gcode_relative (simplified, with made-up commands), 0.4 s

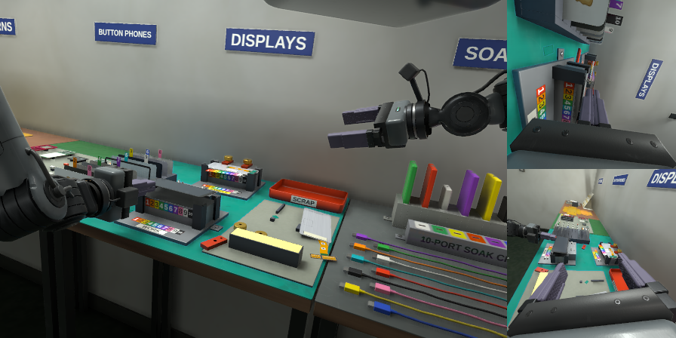R 173 -89 250, 69 68 -26, 72 -58 38, 94. L 263 298 81, 83 -55 -10, 9 -6 99, 0. Base. Camera -428 224 316, 94 -22 -25, -19 -98 10

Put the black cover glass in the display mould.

T2 G91 G1 X-0.1 Y-1.2 Z-9.1 A0.0 B0.0 C0.0 S0.1
